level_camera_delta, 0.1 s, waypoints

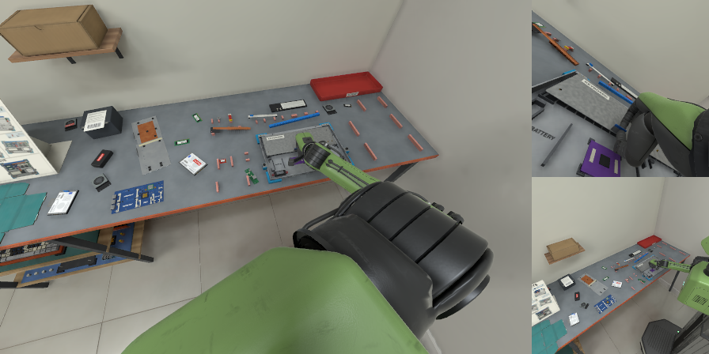R 141 611 503, 2 95 30, -11 -29 95, 0, tips 17 41 106, 19 53 109, 7 45 63, -10 44 56. Base. Camera 622, 0 86 52, 100 0 0

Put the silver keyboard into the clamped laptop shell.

R500496500501500501500t504519488i506479479m500500501r500500501 B500500500
